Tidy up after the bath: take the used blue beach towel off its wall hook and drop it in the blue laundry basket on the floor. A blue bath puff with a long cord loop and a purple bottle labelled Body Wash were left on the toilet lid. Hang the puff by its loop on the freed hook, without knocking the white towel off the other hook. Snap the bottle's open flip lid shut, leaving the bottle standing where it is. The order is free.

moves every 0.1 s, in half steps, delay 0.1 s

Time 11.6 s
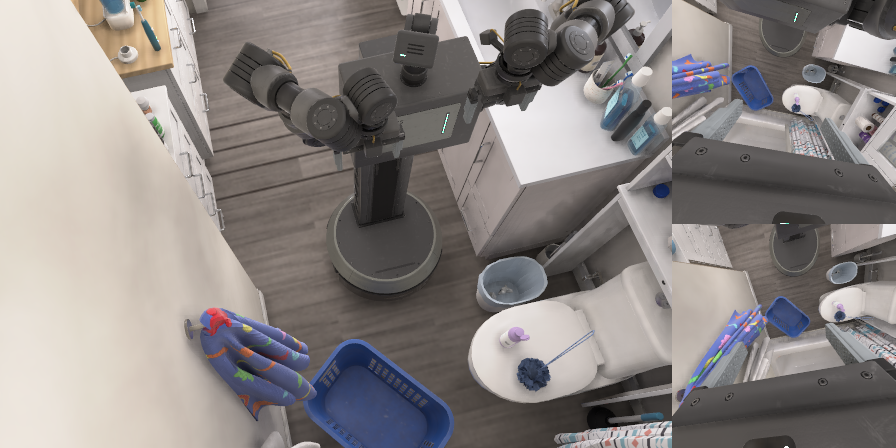C568 R507744385500600500597500523110e452712417 L574737408500600500597500523110e625711448

hold
R504504501505498497500 L495504495504496501500
R513510503510492492500e490516465 L486512485511490502500
R519516504519488485500e481530441 L475524469517482504500
R521520503527486482500e477542423 L467532454522476507500
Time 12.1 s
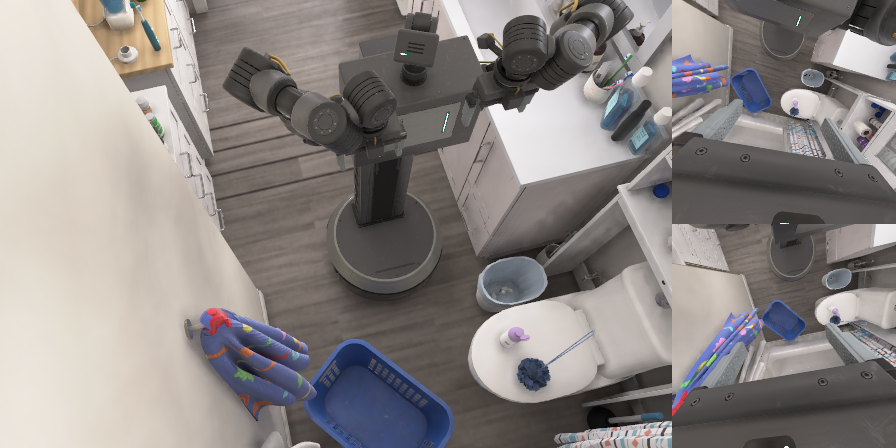C568 R509745387504600505596495526110e451714414 L572738407499600505596500528110e624711446

R521518503530486479500e474548420 L463540445523472511500
R518514508532486477500e474548430 L465544444521470512500
R515508513532486477500 L470546447517468513500
R512504518530486477500 L475548452513466512500
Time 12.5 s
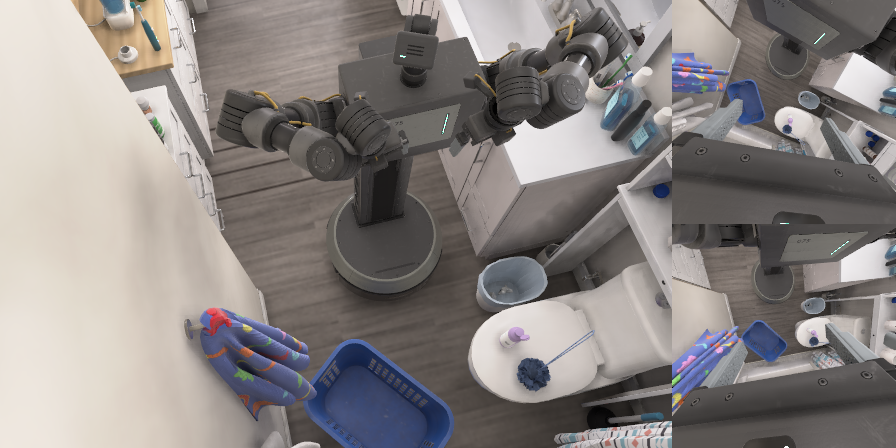C568 R513748387517595526591475533110e446722399 L565747395490598519589500546110e621715435

R508502519530486477500 L482550455511464512500
R503502516532488477500e466550458 L490556453509464512500
R500500510534490476500e464556457 L497562449506464511500
R498500509534490476500 L503568450506464509500
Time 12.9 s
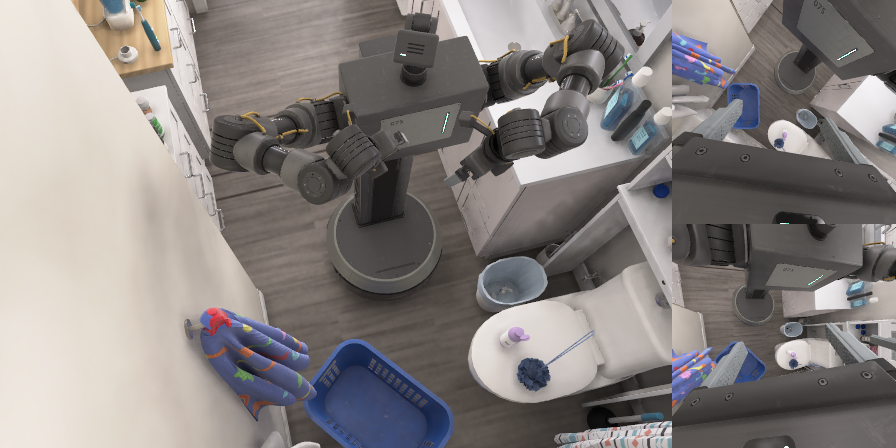C568 R515749391530581550581451532110e438735388 L562760384475594523572502569110e618718429

R498498509532490479500 L511566457503464505500e481484525
R498498511531490481500 L520568463501464504500e492480539
R499496513531490483500 L530570469500464500500e506482536
R501496514531488483500 L543576472497464497500e513490522
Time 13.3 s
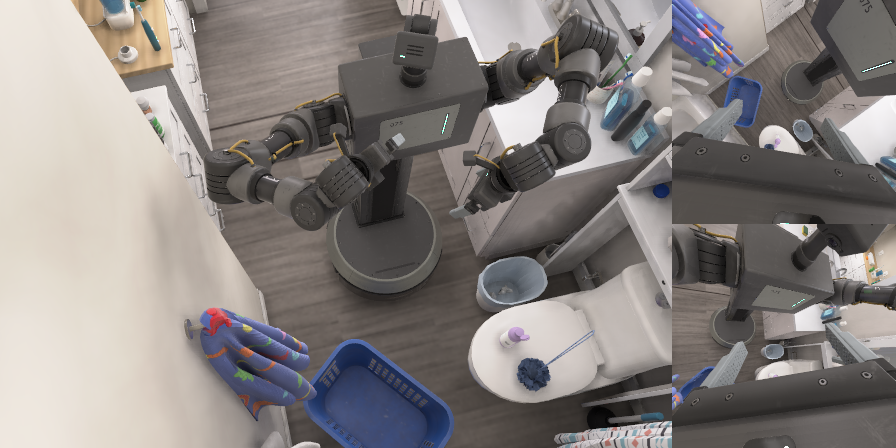C568 R514748392536566566572435526110e435746380 L564772376467593519555502584110e616716433

R503496512533486482500 L553582470496462493500e517498513
R502496508535486482500 L561586468496462491500e521504502
R499496506535486482500 L564586467495462489500e523508493
R499496506535484484500 L567584469495464487500e526512486
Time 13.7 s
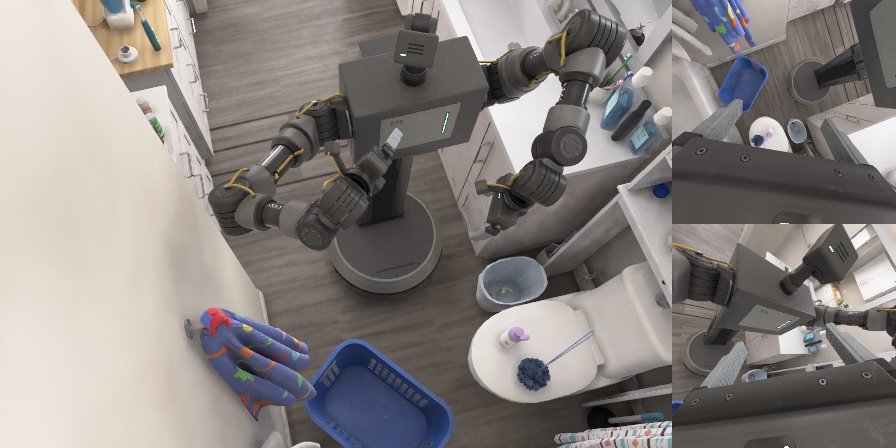C568 R514747395536544582560422515110e435763369 L574789370468594509531502595110e620715435

R498494509535482484500 L572582472495464485500e526516480
R498492509533482484500 L576578471495464485500e527520476
R497492507533482484500 L577576467495464485500e534526470
R497492505533482484500 L576574463495466485500e543536462
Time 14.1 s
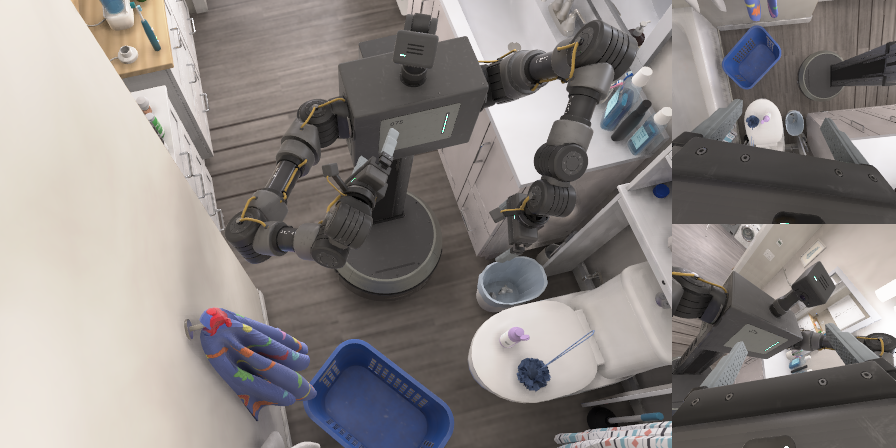C568 R513746396529519594549413502110e442782359 L589806363476597498505503600110e626719431

R494492501533482484500 L575570461495466485500e548544459
R490492500533482484500 L577570458495464485500e552552456
R487490497533480482500 L575568459493462485500e551560454
R487488495533480482500 L575568459493462487500e553566451
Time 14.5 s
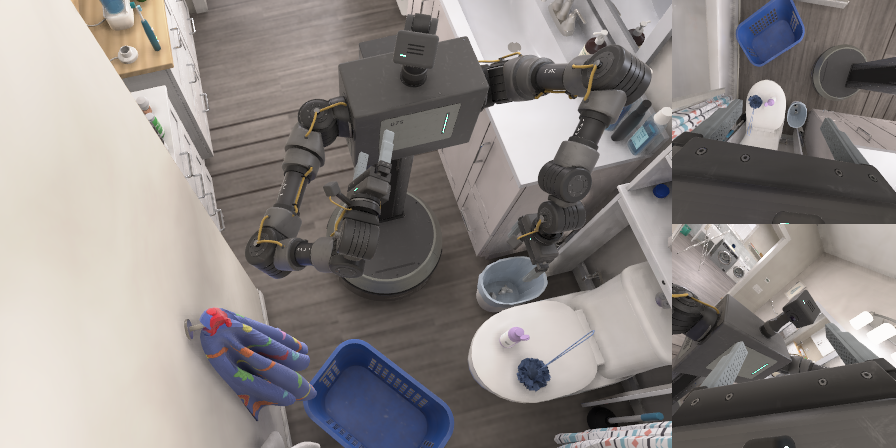C568 R512744396518494598540409487110e450798355 L604820355487599490481508598110e635727422

R484488493533480484500 L575568461495464487500e549572452
R481490490533480484500 L578568462495464487500e547578453
R479492486533480482500 L577568467495464487500e544582458
R476490483533482481500 L577570471495462487500e542584460
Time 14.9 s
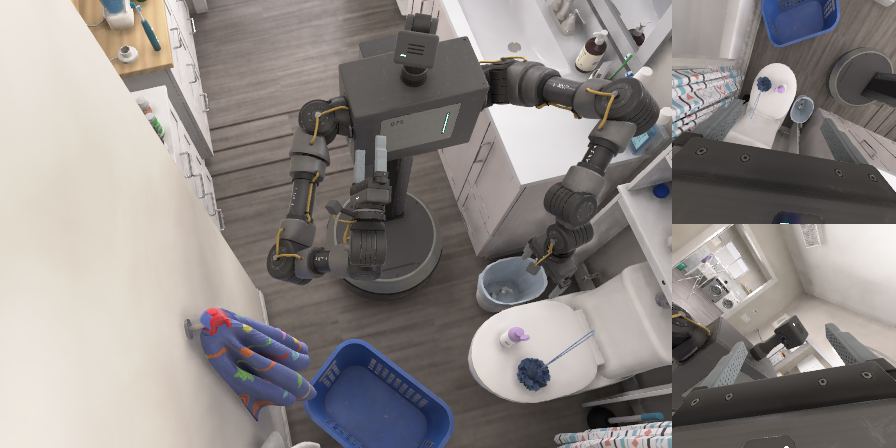C568 R508742394500468595531410469110e463817353 L622836346501599484455515588110e647746411

R473492481531482483500 L574566475497466486500e535582464
R472494477531480483500 L560552485497472488500e525564474
R475496479527482484500 L539536493498482492500
R483498487516490490500 L518518498
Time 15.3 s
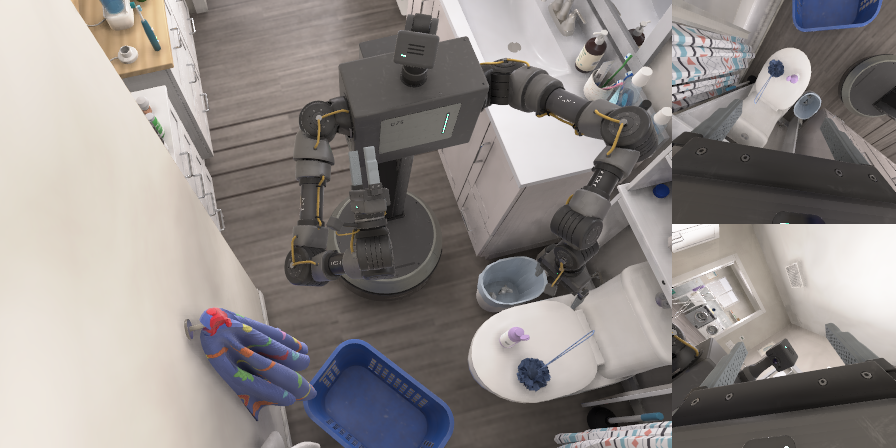C568 R503741390486451586525414455110e470825355 L634847342511598483441520578110e652757406

L504504501500498498500
hold
L498498500
hold
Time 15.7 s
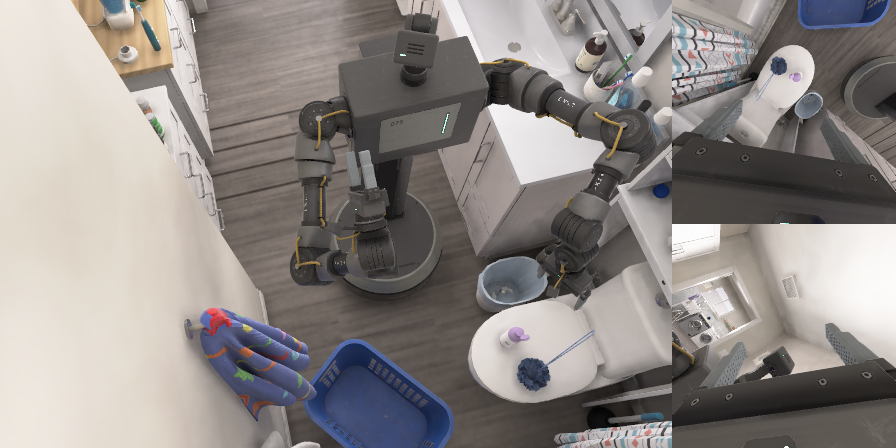C568 R501741389482448583524416452110e473829355 L635848342513598483440521577110e653759405

R492498490509494494500
R479498478522488487500
R468500468531482481500
R466504465533482481500
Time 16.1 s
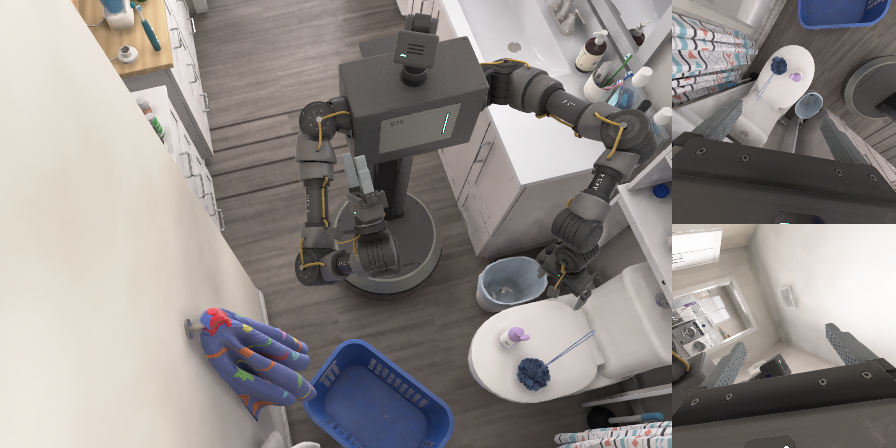C568 R499740386475441577522419446110e476832356 L635848342513598484440521577110e653759405

R463506461531482481500e537538518
R460508458531482481500e535534519
R459512456530482479500e537534520
R461516453532482479500e540534522
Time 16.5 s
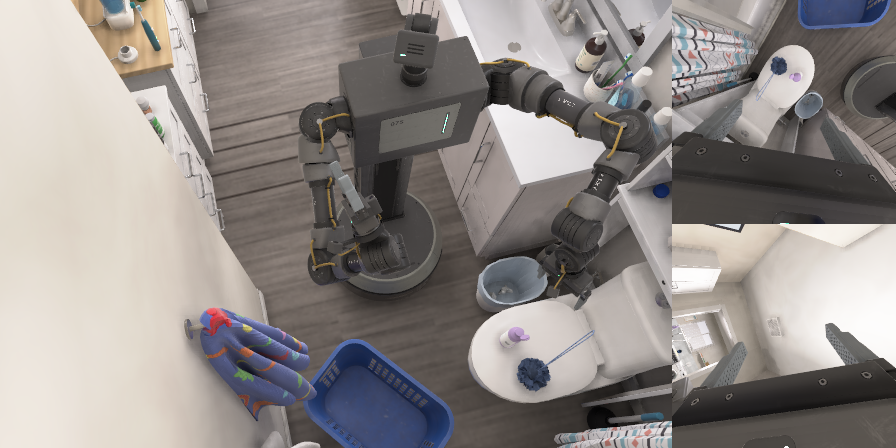C568 R491742378457431559519430431110e484840360 L635848342513598483440521577110e653759405

R461518451532482479500e538532522
R459520452530482479500e535528521
R458526450530482479500e533526521
R458530448530482479500
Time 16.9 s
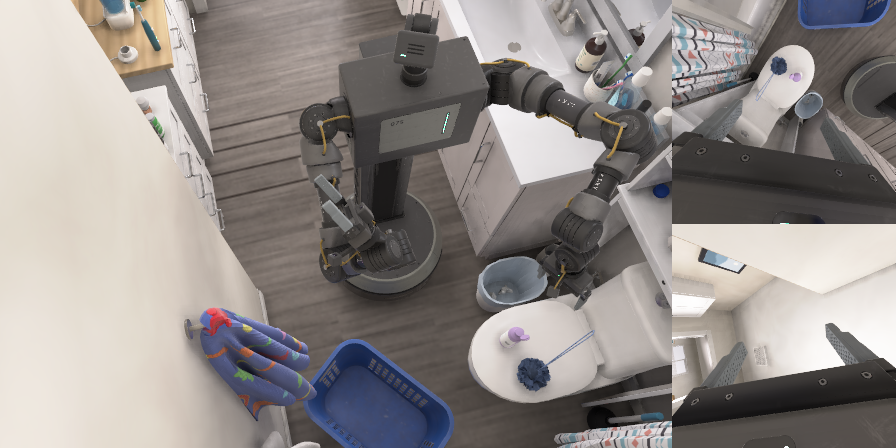C568 R482746368440429537518443420110e491847364 L635848342513598483440521577110e653759405

R458532448532482477500
R458534448530482477500e548524530
R457538446530484477500e548524532
R459542446530484479500
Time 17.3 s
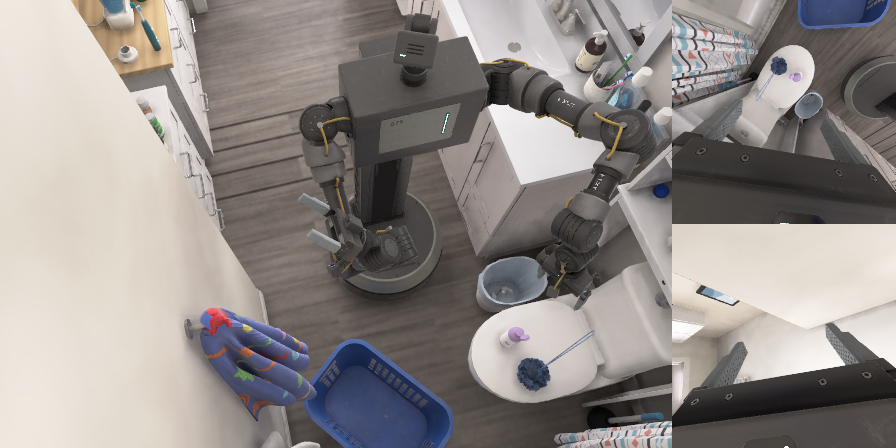C568 R472753356425435512521460411110e501853371 L635848342513598483440521577110e653759405

R459544446530482479500
R459546446530482477500e542512525
R457548446530482477500e546508525
R459550446530480477500
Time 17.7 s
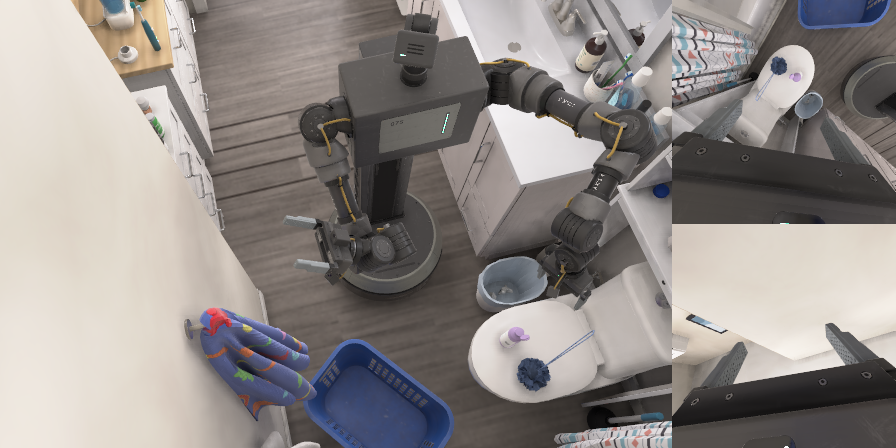C568 R465762346416446492526473407110e506855374 L635848342513598484440521577110e653759405

R460552447528480479500
R460556447528480477500
R459558446528478477500
R460558447528478477500
